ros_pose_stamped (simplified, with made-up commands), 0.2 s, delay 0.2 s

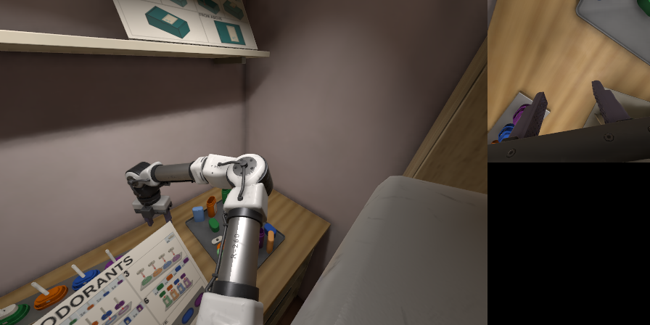R 760 -106 137, 0 0 -100, -71 -71 -1, 63. Base. Head -42 31. Camera 236 -61 651, 64 -58 -51, -67 -74 0
pose: {position: {x: 0.7605, y: -0.1063, z: 0.1365}, orientation: {x: -0.924, y: 0.382, z: -0.002, w: 0.002}}
gripper: {position: 0.0632}
base: {forward: 0.0000, left: 0.0000, turn_left: 0.000}
head: {pan: -0.740, tilt: 0.534}

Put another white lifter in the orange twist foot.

pose: {position: {x: 0.7051, y: -0.2134, z: 0.1358}, orientation: {x: -0.967, y: 0.255, z: -0.004, w: -0.002}}
base: {forward: 0.0001, left: 0.0000, turn_left: 0.000}
